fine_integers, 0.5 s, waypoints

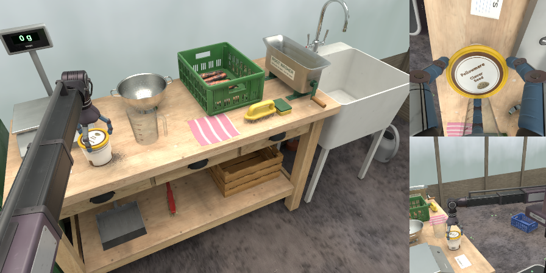R 253 823 998, -3 4 -100, 37 93 3, 110, tips 0 -65 148, 56 32 147, -53 30 147. Camera 315 -136 1720, 29 70 -65, 91 -41 -3
25303,82280,99836,-5872,-30443,-534,11049,0,-6501,14768,5592,3175,14687,-5260,2972,14679

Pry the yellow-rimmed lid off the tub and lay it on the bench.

25290,82241,102116,-5872,-30369,-637,9551,0,-4918,14840,3008,1721,14582,-2836,1645,14508
